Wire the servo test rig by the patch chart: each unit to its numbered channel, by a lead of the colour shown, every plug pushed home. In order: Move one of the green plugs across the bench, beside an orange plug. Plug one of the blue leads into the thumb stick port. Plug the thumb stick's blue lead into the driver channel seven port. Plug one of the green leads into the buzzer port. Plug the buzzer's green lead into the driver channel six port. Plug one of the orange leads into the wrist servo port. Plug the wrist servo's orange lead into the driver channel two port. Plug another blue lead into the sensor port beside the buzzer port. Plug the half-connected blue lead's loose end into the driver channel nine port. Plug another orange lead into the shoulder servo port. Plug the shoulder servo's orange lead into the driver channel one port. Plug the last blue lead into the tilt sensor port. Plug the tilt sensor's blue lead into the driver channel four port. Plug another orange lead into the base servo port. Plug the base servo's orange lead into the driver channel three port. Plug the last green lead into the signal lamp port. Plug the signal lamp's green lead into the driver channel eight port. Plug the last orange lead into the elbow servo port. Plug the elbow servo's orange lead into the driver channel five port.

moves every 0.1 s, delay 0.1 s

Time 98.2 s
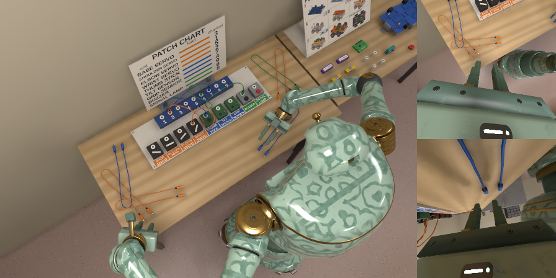C570 R559844376448557436577500437026e654784412 L449787284506587550599500488026e499739209

R497521494501499500500
R498518495
R498513496
hold
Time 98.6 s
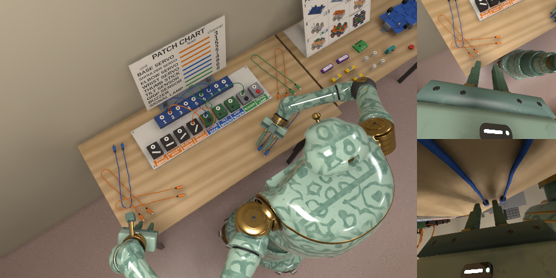C570 R558851374448557436578500437026e651788410 L449786284506587550599500488026e499739210

hold
L500500500
hold
R500503499500500499474
R500502499
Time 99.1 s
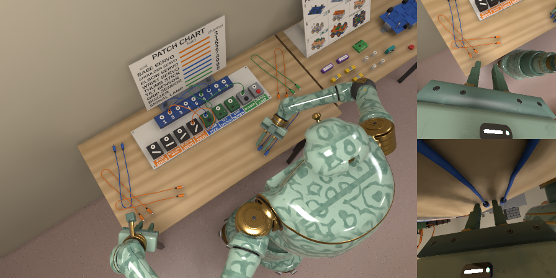C570 R558851374448557437577501437012e651788410 L449787284506587550599500488026e499739209

R502500497
R502500497
hold
hold
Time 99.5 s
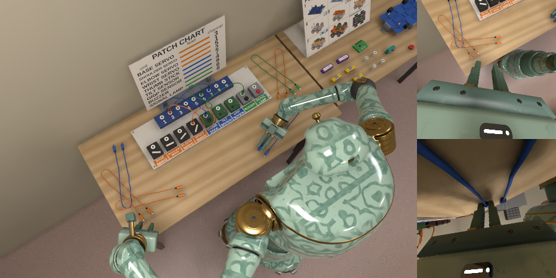C570 R558851373448557436578500437010e652788410 L449787284506587550599500488026e499739209

hold
R499486501501499500500
R498472502503497501500
R495462508511490506500
R491459515520482510500
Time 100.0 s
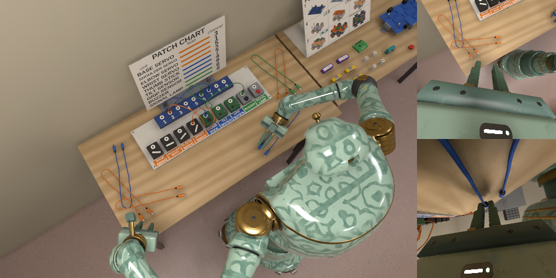C570 R558843374450559437580504440010e652782414 L449787284506587550599500488026e499739209

R487461523527478511500
R483465529530478511500
R480469533532480511500e480470513
R478472536534482509500e479471511
